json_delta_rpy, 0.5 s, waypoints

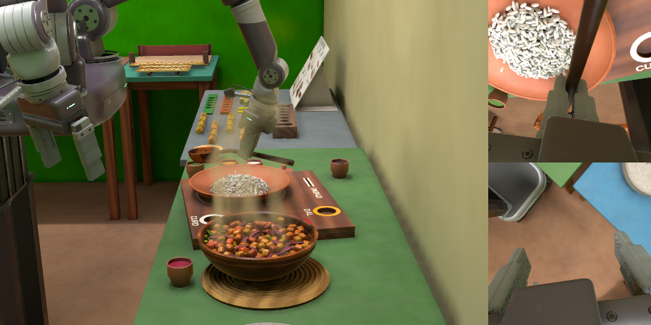R 169 -481 354, 16 22 -96, 79 -61 -1, 94. L 417 205 161, -32 14 -94, -46 -89 2, 10. Base. Camera 465 -1530 685, -3 95 -30, 100 2 -2

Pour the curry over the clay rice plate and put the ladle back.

{"right": {"position": {"x": 0.1, "y": 0.2, "z": 0.2}}, "left": {"position": {"x": -5.0, "y": -118.1, "z": 15.2}, "rotation": {"roll": -3.7, "pitch": -5.9, "yaw": -18.0}, "grip": 0.00}, "base": {"forward": 0.0, "left": 0.2, "turn_left": 0.0}}
